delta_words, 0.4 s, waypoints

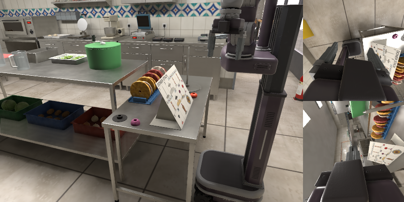R 483 200 1562, -100 7 0, 7 100 -1, 3. L 262 159 747, -6 99 -9, -75 1 66, 94. Base. Camera 1328, -1 41 91, 100 3 0

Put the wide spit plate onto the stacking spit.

R right 1 up 1 tipleft 1 close 2 L right 1 B605479499
